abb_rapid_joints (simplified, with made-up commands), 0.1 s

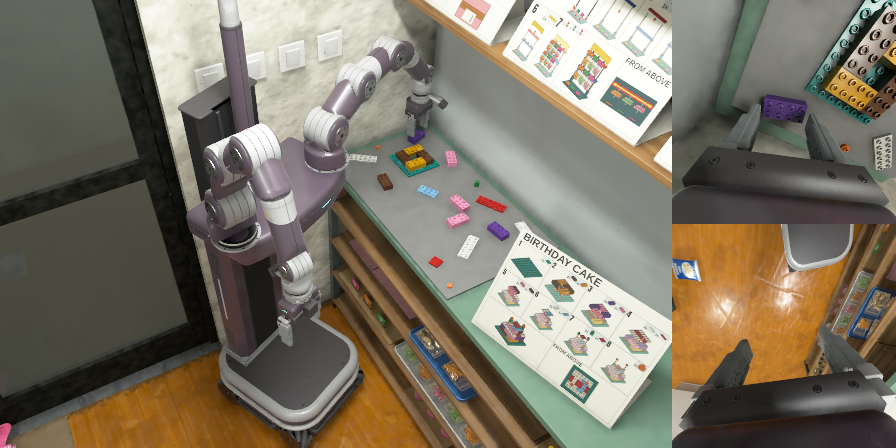R joints 14 12 26 124 0 18 -14, 326 -253 966, 0 0 -100, 0 100 0, 94. L joints 90 62 10 63 0 44 84, 57 707 876, 0 0 -100, -10 -100 0, 64. Torso joints 755. Base. Camera 977 -924 2231, -44 56 -70, 79 61 -2
T_ROB_R: MoveAbsJ [14.0,12.2,25.9,124.3,0.1,17.6,-14.1], v10, fine, tool0;
T_ROB_R: g_MoveTo 94.0;
T_ROB_L: MoveAbsJ [90.3,61.7,10.3,63.5,-0.4,44.4,84.3], v10, fine, tool0;
T_ROB_L: g_MoveTo 63.5;
Set_torso [754.8];
Set_base [0.0,0.0,0.0];

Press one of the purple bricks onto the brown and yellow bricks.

T_ROB_R: MoveAbsJ [13.9,12.3,26.0,124.3,0.1,17.6,-14.0], v10, fine, tool0;
T_ROB_L: MoveAbsJ [90.3,62.2,10.6,63.3,-0.2,43.5,84.0], v20, fine, tool0;
